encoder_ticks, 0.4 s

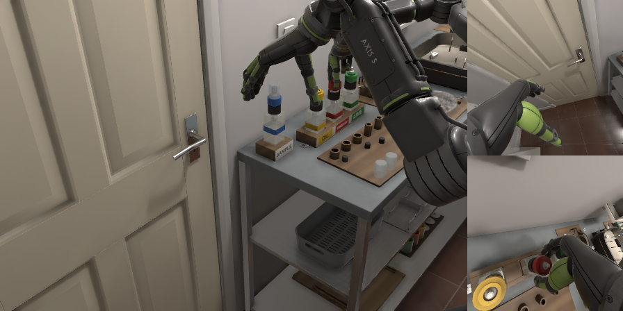R joints 112 49 -115 89 -99 89 -75, 533 -344 162, -9 19 -98, 37 -91 -22, 47, tips 15 16 124, 24 78 126, 6 78 125, -10 40 66, -21 39 59. L joints 131 60 -86 91 92 -98 31, 462 338 442, 0 0 -100, -100 0 0, 96, tips 15 12 123, 21 -106 124, 4 -106 125, -13 -107 122, -28 -104 102. Torso joints 457. Base. Camera 190 1091 831, 38 -75 -54, -90 -42 -4
3321,2608,740,3058,917,3062,1194,47,15,16,124,24,78,126,6,78,125,-10,40,66,-21,39,59,3538,2733,1071,3080,3097,938,2400,96,15,12,123,21,-106,124,4,-106,125,-13,-107,122,-28,-104,102,457,0,0,2048

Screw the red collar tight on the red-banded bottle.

3322,2711,759,3111,923,2849,627,47,15,16,124,24,79,125,6,78,125,-10,40,66,-21,39,59,3537,2734,1070,3081,3097,940,2400,96,15,12,123,21,-106,124,4,-106,125,-13,-107,122,-28,-104,102,458,0,0,2048
